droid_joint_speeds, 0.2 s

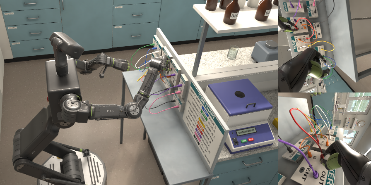R joints 81 7 -45 69 61 -65 -65, 666 42 279, 79 6 -61, -8 100 0, 0, tips 18 37 123, 16 59 125, 7 45 63, -10 43 56, -22 41 51. L joints 32 38 -24 143 11 -104 -19, 445 265 149, 48 64 -60, -80 60 0, 11, tips 15 -28 125, 15 -65 125, 7 -44 74, -10 -40 66, -22 -39 60. Torso joints 369. Base. Camera 2 -1329 1373, 25 71 -66, 96 -27 7

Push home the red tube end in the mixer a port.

[-0.04, 0.03, -0.03, 0.15, -0.11, 0.01, 0.13, 0.98, 0.000, -0.058, 0.016, -0.013, 0.067, 0.016, 0.000, 0.000, 0.000, 0.000, 0.000, 0.000, 0.000, 0.000, 0.000, -0.01, 0.01, 0.01, 0.01, 0.00, 0.00, 0.00, 0.88, 0.000, 0.000, 0.000, 0.000, 0.000, 0.000, 0.000, 0.000, 0.000, 0.000, 0.000, 0.000, 0.000, 0.000, 0.000, 0.000, 0.000, 0.000, 0.00]
